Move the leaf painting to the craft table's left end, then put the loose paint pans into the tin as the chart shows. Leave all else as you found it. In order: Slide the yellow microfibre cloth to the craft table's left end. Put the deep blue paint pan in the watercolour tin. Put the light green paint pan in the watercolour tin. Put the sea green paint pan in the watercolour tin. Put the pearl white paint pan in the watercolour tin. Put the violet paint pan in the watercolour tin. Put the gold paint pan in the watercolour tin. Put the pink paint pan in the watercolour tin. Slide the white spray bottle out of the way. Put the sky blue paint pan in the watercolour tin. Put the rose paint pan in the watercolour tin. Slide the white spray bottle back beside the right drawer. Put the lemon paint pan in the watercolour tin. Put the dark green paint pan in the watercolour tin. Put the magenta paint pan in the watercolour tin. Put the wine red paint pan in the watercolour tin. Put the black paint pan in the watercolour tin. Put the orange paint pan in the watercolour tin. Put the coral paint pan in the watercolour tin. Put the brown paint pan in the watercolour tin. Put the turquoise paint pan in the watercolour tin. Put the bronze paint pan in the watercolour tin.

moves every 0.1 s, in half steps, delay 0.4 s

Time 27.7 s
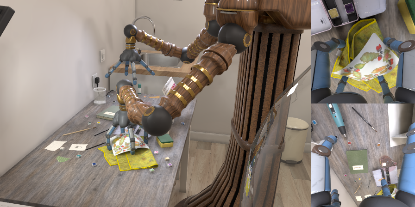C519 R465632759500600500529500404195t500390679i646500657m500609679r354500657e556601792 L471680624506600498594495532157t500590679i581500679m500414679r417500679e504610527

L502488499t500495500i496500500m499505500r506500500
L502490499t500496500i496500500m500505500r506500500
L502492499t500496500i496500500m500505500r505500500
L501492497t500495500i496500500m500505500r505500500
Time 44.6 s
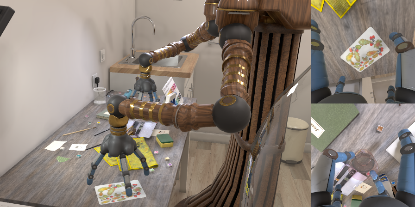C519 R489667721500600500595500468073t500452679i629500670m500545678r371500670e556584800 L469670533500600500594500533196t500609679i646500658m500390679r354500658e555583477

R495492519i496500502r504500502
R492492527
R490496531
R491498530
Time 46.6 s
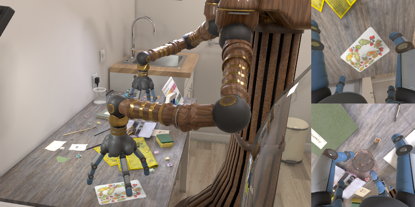C519 R485667731500600500595500469076t500450679i616500677m499546679r384500677e559581803 L469670533500600500594500533196t500609679i646500658m500390679r354500658e555583477

Rt500486500i520500488m500516500r480500488
Rt500490500i519500488m500513500r481500488
Ri514500490r486500490
Ri509500493r491500493
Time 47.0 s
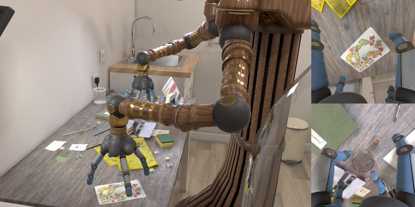C519 R485667731500600500595500468085t500446679i619500676m500551679r381500676e559581803 L469670533500600500594500533196t500609679i646500658m500390679r354500658e555583477

Ri505500496r495500496
hold
R502494499
R502472499i502500498r498500498
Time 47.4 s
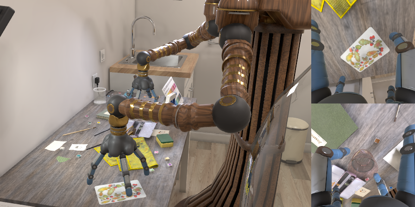C519 R485667731500600500595500468111t500434679i643500661m500565679r357500661e559581803 L469670533500600500594500533196t500609679i646500658m500390679r354500658e555583477

R503450501
R501438502
R502442499i503500497r497500497
R502464499
hold
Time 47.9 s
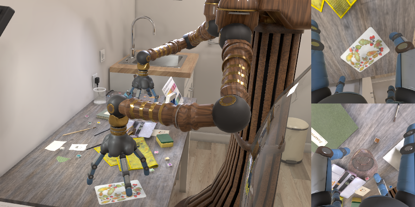C519 R485666731500600500595500468111t500434679i644500659m500566679r356500659e559579803 L469670533500600500594500533196t500609679i646500658m500390679r354500658e555583477

hold
hold
R500470504500504500500t500503500i503500497m500497500r497500498 L516498532t500497500m500503500
R499438513500508500500t500509500m500491500 L531498565t500492500m500508500
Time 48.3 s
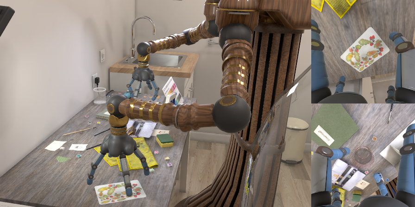C519 R485653731499600500595501468112t500434679i644500660m500566679r356500660e559574805 L469670533500600500594500533196t500609679i646500658m500390679r354500658e555583477

R496420535500514500500t500513500m500488500 L541498593500502500500t500488500m500511500
R489418555500520500500t500513500i503500497m500488500 L549498612t500490500m500511500e468530521
R482438584500526500500t500513497m500487500 L553500621500504500500t500493500m500511500e458532525
R477464606499528498500t500513491m500487495 L553500621t500495500m500511500e453538532
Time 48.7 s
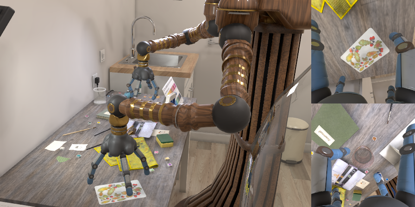C519 R485651731500600500595500467111t500435679i643500660m500565679r356500659e558573805 L470670535500600500594500533196t500609679i646500658m500391679r354500658e555584477

R475484616499530498500t500512489m500487490 L553500621502504499500t500495500m500511500e448544540
R475494616502532499500t500509489m500489487 L553500621t500494500m500511500e442548547
R476498615503534501500t500512492m500489489 L553500621502504499500t500493500m500511500
R476498615503532501500m500489493 L552498619500504500500t500492500m500511500
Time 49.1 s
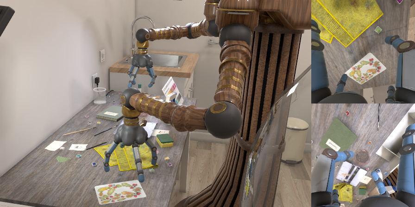C519 R482635743499600500589501454080t500451679i642500661m500551679r354500657e564564808 L480670558499600500595501531171t500595679i646500658m500405679r354500658e549590481

R476498615503530501500m500489497 L554498618499504498500t500492500m500511500
R474498614503530501500t500502499m500493499 L554500618t500492500m500511500
R475498612501528502500t500502500m500495500e494490501 L552500619502504499500t500492500m500512500
R477500606503522501500t500503500m500495500 L552500619t500492500m500512500
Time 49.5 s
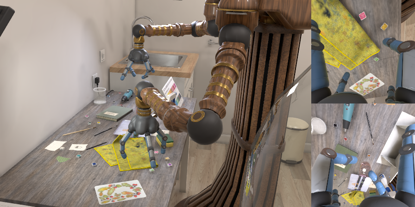C519 R478633765501600500577499436052t500464666i642500661m500536667r354500657e573562810 L490670582499600500596500530152t500589679i646500658m500418679r354500658e538601491

R481498591503516501500t500504500 L552500613t500492500m500510500
R485498570503512501500t500505500m500497500 L548500604501502502500t500491500m500506500e456542604
R493496538t500502499m500498499r501500501 L539500583t500489500m500504500e442508582
R498496510t500504498i501500499m500494497r505500504 L529500561502502499500t500488500e435482557
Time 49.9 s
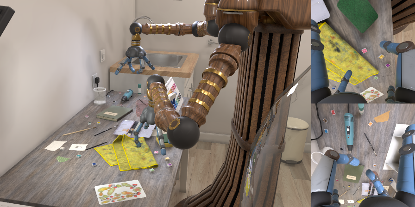C519 R471633794501600499558499419032t500473663i642500661m500525663r354500657e574561810 L503670612500600500596500527125t500577679i646500658m500433679r354500658e524614511

Rt500501499i504500496m500499499r499500500 L516498530t500497499m500507498r501500501e457482527
Rt500502499i503500497m500497498r501500501 Lt500489497i497500503m500519495r505500504
Rt500501501i505500496m500502501r497500498 Lt500497499i500500499m500501499r500500499
L501500497t500498501m500493502r498500499
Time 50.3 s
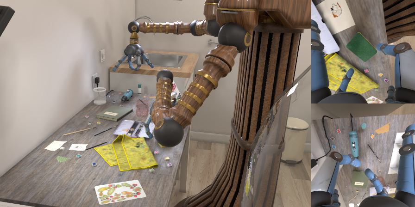C519 R468633810501600499550499414023t500477663i642500661m500521663r354500658e572560810 L514670635500600499597501526104t500566679i646500658m500442679r354500658e513623534

Rt500500501r499500499 L502500499i503500497
Ri504500496
R502498499i503500497m500501501 Lm500498500
hold
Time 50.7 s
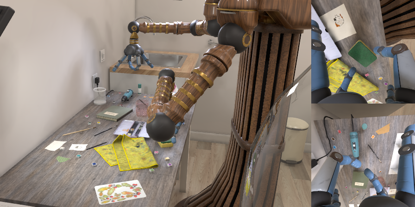C519 R468633810500600500551500414018t500480662i641500662m500518661r355500658e572560810 L516670639500600500597500525081t500555677i644500660m500454676r357500660e508621537

Ri504500496 Li504500496
Li504500496
hold
hold
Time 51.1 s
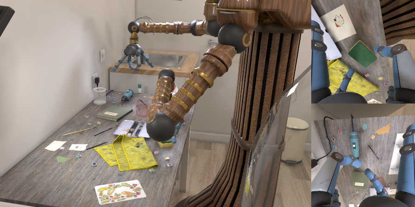C519 R468633810500600500551500414020t500480663i643500660m500520662r354500658e572560810 L516670639500600500597500525094t500557679i643500660m500444679r354500657e508621537

R503496497
R502496495 L500498496
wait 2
L504500498
hold
L502508499e489490500
L500524500e475474498
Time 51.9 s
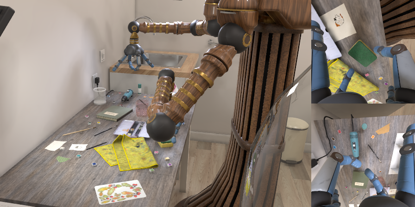C519 R468633810500600500551500414020t500480663i644500660m500520663r354500657e572560810 L515670638500600500597500525094t500557679i643500660m500443679r354500657e508620537

L501534502e477476497
L503536501e493492499
L502534499
L502530499
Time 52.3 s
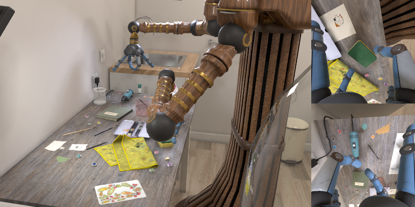C519 R468633810500600500551500414020t500480663i644500660m500520663r354500657e572560810 L516670639500600500597500525094t500557679i643500660m500443679r354500657e507620537

L502520499
L501508497501500502500
hold
hold
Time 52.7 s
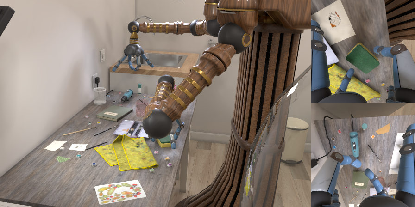C519 R468633810500600500551500414020t500480663i644500660m500520663r354500657e572560810 L516678639500600500597500525094t500557679i643500660m500443679r354500657e505617536

hold
Lt500494500i503500497m500505500
hold
Lt500494500m500505500
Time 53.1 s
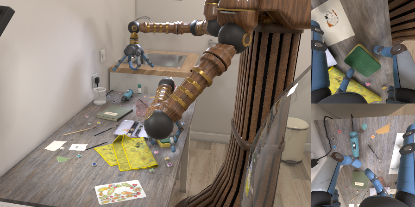C519 R468633810500600500551500414020t500480663i644500660m500520663r354500657e572560810 L516681639500600500597500525094t500557679i643500660m500443679r354500657e505618536

Lt500494500m500505500
Lt500494499m500505500
Lt500494496m500505500
Lt500495495m500505498
Lt500495493m500505496
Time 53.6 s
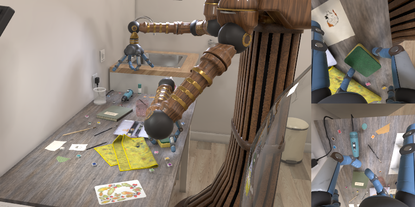C519 R468633810500600500551500414020t500480663i644500660m500520663r354500657e572560810 L516681639500600500597500525082t500550679i642500661m500448679r354500657e505618536

Lt500496494m500505495
Lt500496494m500505493
Lt500494493m500505493
Lm500505493
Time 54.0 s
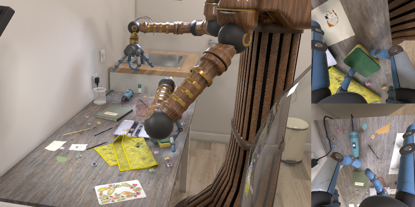C519 R468633810500600500551500414020t500480663i644500660m500520663r354500657e572560810 L516681639500600500597500525070t500543675i642500661m500454679r354500657e505618536

Lm500506493
Lm500507493
Lt500499498m500507495
Lt500498498m500507498
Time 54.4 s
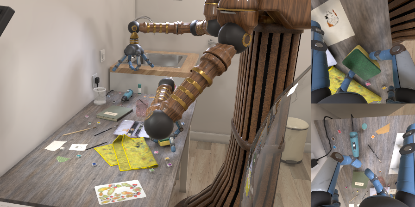C519 R468633810500600500551500414020t500480663i644500660m500520663r354500657e572560810 L516681639500600500597500525058t500537666i642500661m500460670r354500657e505618536

Lt500496498m500507499
hold
Lt500499501i503500497m500501499
Lt500499501i501500499m500502498r505500504
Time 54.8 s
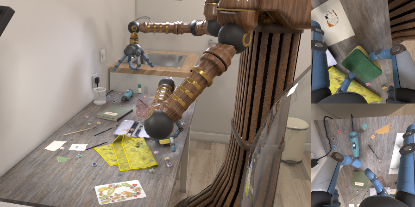C519 R468633810500600500551500414020t500480663i644500660m500520663r354500657e572560810 L516681639500600500597500525052t500536664i642500661m500464664r354500657e505618536

Li499500501r507500506
Lt500497499i498500501r507500506
Lt500497498i498500501m500503498r507500505
Lr507500505
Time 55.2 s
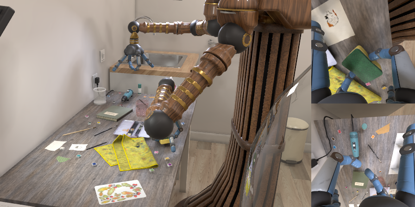C519 R468633810500600500551500414020t500480663i644500660m500520663r354500657e572560810 L516681639500600500597500525050t500536665i642500661m500466665r354500657e505618536

Li494500504r506500504
L502496499i494500505r504500503
L502488499
L503486497i497500502
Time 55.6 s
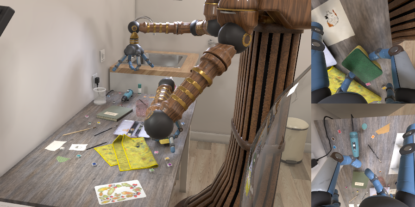C519 R468633810500600500551500414020t500480663i644500660m500520663r354500657e572560810 L516681639500600500597500525049t500535666i639500664m500466664r362500664e505618536

L505492491i500500499
L506498484i501500499m500503498
L507500477i499500500
L508498473t500497498i499500501
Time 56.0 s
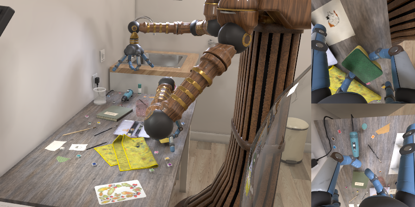C519 R468633810500600500551500414020t500480663i644500660m500520663r354500657e572560810 L516680639500600500597500525049t500535665i634500668m500467663r368500668e505618536

L509498470
L508500473m500503499
L506500480
L504502489
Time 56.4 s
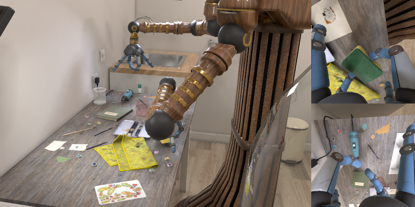C519 R468633810500600500551500414020t500480663i644500660m500520663r354500657e572560810 L517679636500600500597500525049t500535665i633500668m500467663r368500668e506617533

L503506497
L501508497
L501508497e496496500
hold
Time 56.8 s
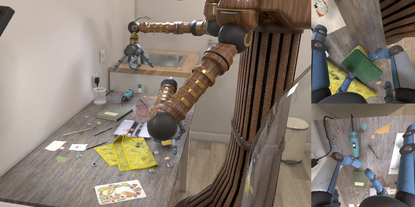C519 R468633810500600500551500414020t500480663i644500660m500520663r354500657e572560810 L518679631500600500597500525048t500535664i632500669m500467663r368500668e508615527

hold
L502500499
hold
hold
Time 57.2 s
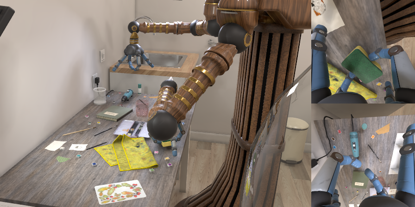C519 R468633810500600500551500414020t500480663i644500660m500520663r354500657e572560810 L518681631500600500597500525048t500534664i632500669m500467663r368500668e508615527

Lt500499501i501500499m500501501r499500499
L501498497t500507508i506500495m500492508r493500495
Lt500517513i512500491m500483513r488500491
Lt500518511i512500491m500480512r489500491
Lt500513506i508500493m500484508r492500494
Lm500492503
hold
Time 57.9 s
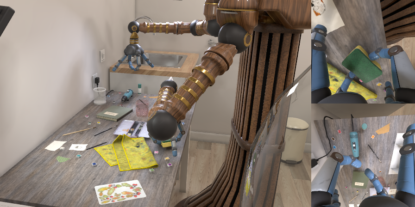C519 R468633810500600500551500414020t500480663i644500660m500520663r354500657e572560810 L518681631500600500597500525054t500537667i633500667m500464666r366500667e508614527

hold
Lt500501500
hold
Lr499500499
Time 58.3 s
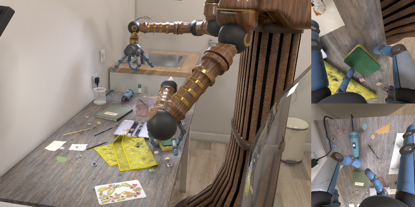C519 R468633810500600500551500414020t500480663i644500660m500520663r354500657e572560810 L518681631500600500597500525092t500555679i645500658m500444679r354500657e508614527

hold
L502486499
L502466499
L501454497r498500498
L503450497e476480506
L502460499e470474507
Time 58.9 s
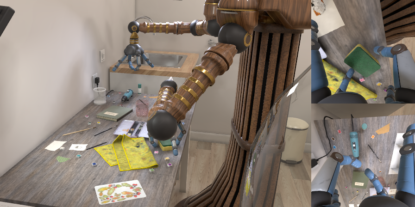C519 R468633810500600500551500414020t500480663i644500660m500520663r354500657e572560810 L518681630500600500597500525094t500556679i645500657m500443679r355500659e508614527

L502480499e481486506
hold
hold
hold
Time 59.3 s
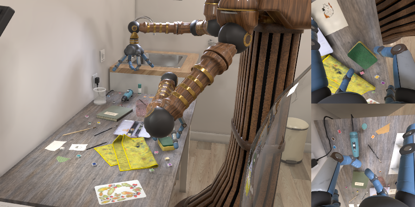C519 R468633810500600500551500414020t500480663i644500660m500520663r354500657e572560810 L518672630500600500597500525094t500556679i645500657m500443679r356500659e505612527

L474500481500496500500t500495500m500505500r498500498
L443500460500490500500t500489500m500511500
L418500442502484499500t500488497m500512498
L403500433502478499500t500488492m500512493e526466436
